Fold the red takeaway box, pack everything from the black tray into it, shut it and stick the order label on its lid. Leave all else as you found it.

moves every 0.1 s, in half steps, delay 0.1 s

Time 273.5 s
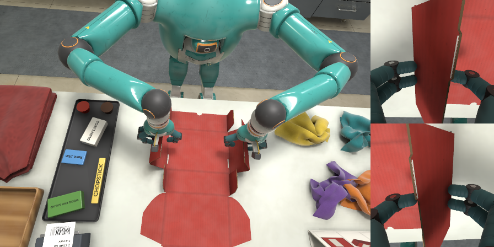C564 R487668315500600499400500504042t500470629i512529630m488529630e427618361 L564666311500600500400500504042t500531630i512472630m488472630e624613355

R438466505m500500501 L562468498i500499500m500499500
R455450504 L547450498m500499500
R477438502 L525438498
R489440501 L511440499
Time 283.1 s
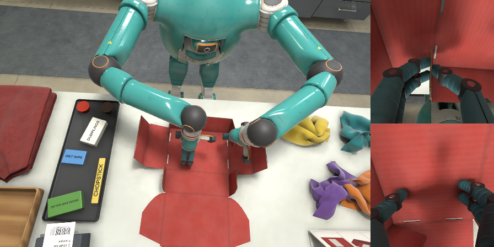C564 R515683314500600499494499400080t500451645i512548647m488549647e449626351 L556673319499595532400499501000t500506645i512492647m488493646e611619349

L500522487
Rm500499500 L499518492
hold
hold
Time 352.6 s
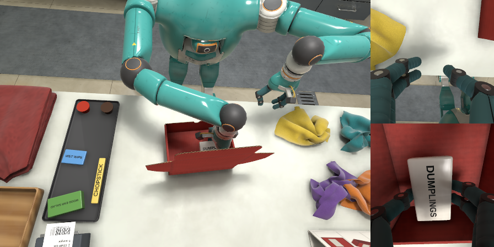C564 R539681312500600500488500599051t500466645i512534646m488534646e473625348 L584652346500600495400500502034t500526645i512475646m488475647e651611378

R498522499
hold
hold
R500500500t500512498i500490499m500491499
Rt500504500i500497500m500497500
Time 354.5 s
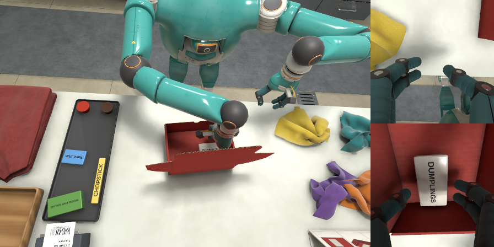C564 R538664313500600499488501599067t500457646i512541647m488541647e472617348 L584652346500600495400500502034t500526645i512475646m488475647e651611378

R405446514
R377478503 L497500500
R370496492
R367502487
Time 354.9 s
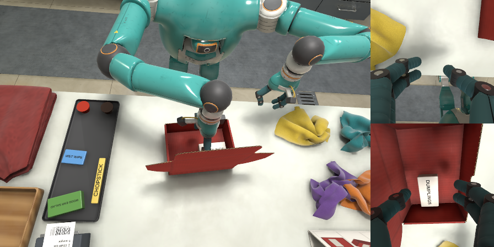C564 R513657313500600499488501599067t500457646i512541647m488541647e450614351 L584652347500600495400500502034t500526645i512475646m488475647e651611378

R367502487
R367502487
R367502487
R367502487
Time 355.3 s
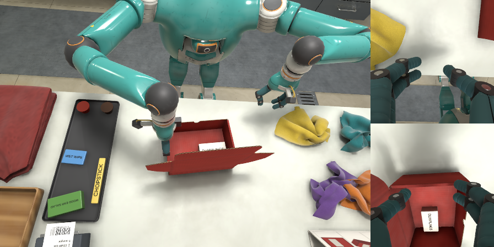C564 R487657310501600500488501599067t500457646i512541647m488541647e429615360 L584652347500600495400500502034t500526645i512475646m488475647e651611378

R367502487
R367502487
R367502487499498502500
R370500487
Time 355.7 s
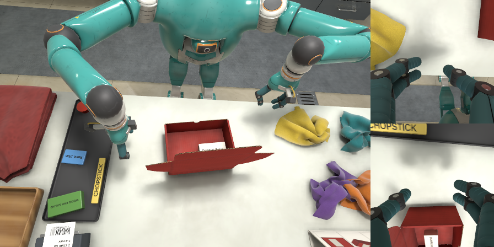C564 R454658307501600500487500599067t500457646i512541647m488541647e416615370 L584652347500600495400500502034t500526645i512475646m488475647e651611378

R367500487
R367502487
R368502488e482492519
R377500487e494492510
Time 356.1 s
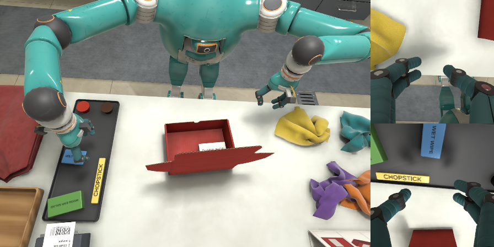C564 R428658304501600500487500599067t500457646i512541647m488541647e410615376 L584652347500600495400500502034t500526645i512475646m488475647e651611378

R390502488e502494501
R414502493
R441498495
R471500497
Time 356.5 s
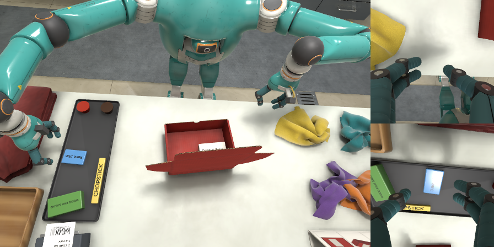C564 R406658302501600500487500599067t500457646i512541647m488541647e410614376 L584652346500600495400500502034t500526645i512475646m488475647e651611378

hold
R501500498500500503500
hold
hold
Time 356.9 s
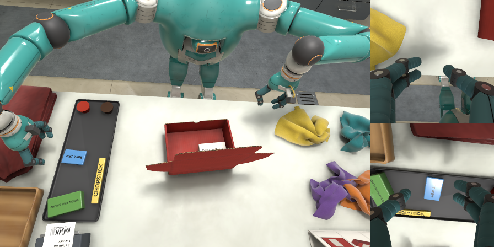C564 R404658302500600500487500599067t500457646i512541647m488541647e411614375 L584652347500600495400500502034t500526645i512475646m488475647e651611378

R500500500 B501499501
B508495509
B522488522
B534482533
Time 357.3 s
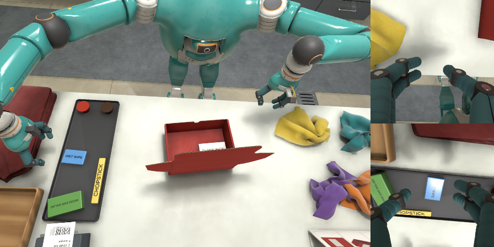C564 R406657298500600499485501599067t500457646i512541647m488541647e410614367 L585652346500600495400500500034t500526645i512475646m488475647e650611378

B539479538
B536481536
B525487525
hold
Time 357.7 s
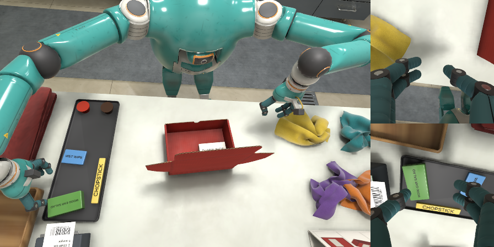C564 R415659266500600501474499596067t500457646i512541647m488541647e412614341 L587652334500600495401500489034t500526645i512475646m488475647e649611376

hold
hold
hold
hold
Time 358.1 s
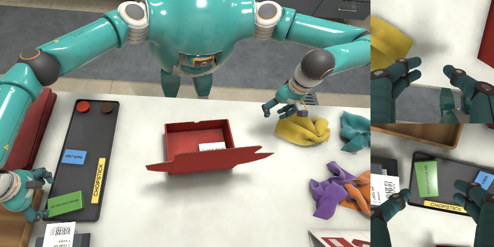C564 R415657268500600500474500596067t500457646i512541647m488541647e412614341 L588652336500600495401500489034t500526645i512475646m488475647e650611376

hold
hold
hold
hold
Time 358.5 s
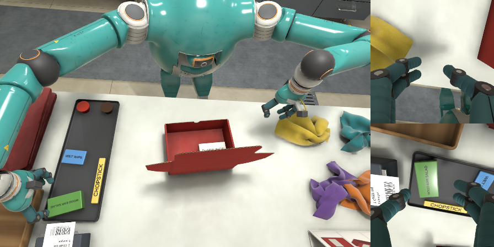C564 R415658267500600500474500596067t500457646i512541647m488541647e412614341 L588652336500600495401500489034t500526645i512475646m488475647e650611376

R500504500t500499500i500501500m500501500
R501518511t500494500i500507500m500507500
R501534524500498500500
R500548534i500505500
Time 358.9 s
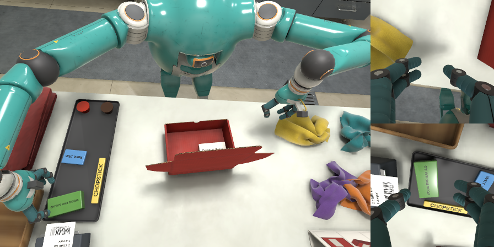C564 R415662270500600500473500596076t500453646i512546647m488546647e408615344 L588652335500600495401500489034t500526645i512475646m488475647e649611376

R503554534500498500500
R502550523
R501544511
R499538504
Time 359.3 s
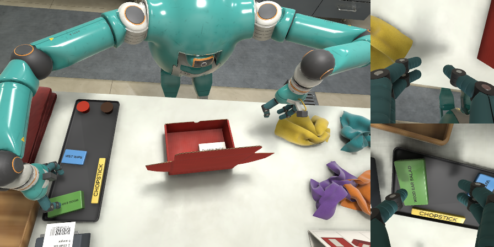C564 R416673275500600500472500596079t500452646i512548647m488548647e403618349 L588652336500600495401500489034t500526645i512475646m488475647e649611376

R500532503
R502518510
R500504518
R499502523
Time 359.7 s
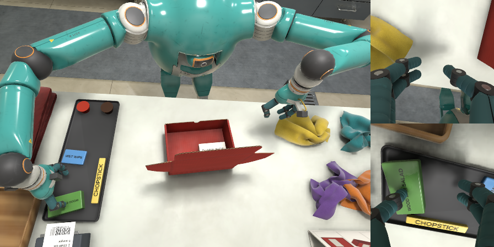C564 R416677277500600500472500596081t500450646i512548647m488548647e401619351 L588652336500600495401500489034t500526645i512475646m488475647e649611376

R499502523
R501502524
R500500521
R500494513
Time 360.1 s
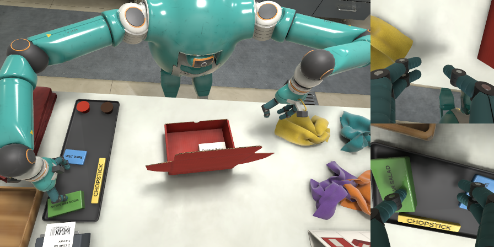C564 R416677282500600500472500596081t500450646i512548647m488548647e398617356 L588652336500600495401500489034t500526645i512475646m488475647e649611376

R500484503
R507470480
R511464459
R515470452
